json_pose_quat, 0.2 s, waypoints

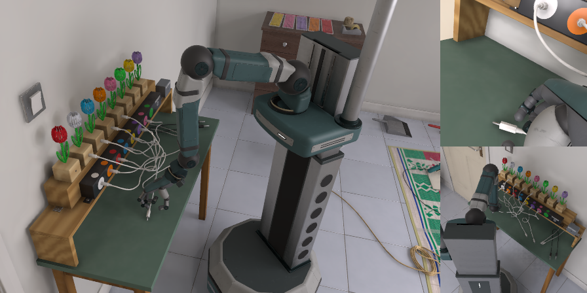R 540 -66 30, 18 29 -94, 80 -59 -3, 19, tips 16 23 106, 17 71 108, 6 44 74. Base. Camera 877 855 1040, -44 -68 -59, -86 50 7
{"arm": {"position": [0.540, -0.066, 0.030], "rotation": [0.091, -0.881, -0.441, -0.146], "gripper": 0.019, "thumb": [0.016, 0.023, 0.106], "index": [0.017, 0.071, 0.108], "middle": [0.006, 0.044, 0.074]}, "base": [0.000, 0.000, 0.000]}

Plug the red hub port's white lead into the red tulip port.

{"arm": {"position": [0.555, -0.081, 0.024], "rotation": [0.069, -0.873, -0.464, -0.132]}, "base": [0.000, 0.000, -0.001]}
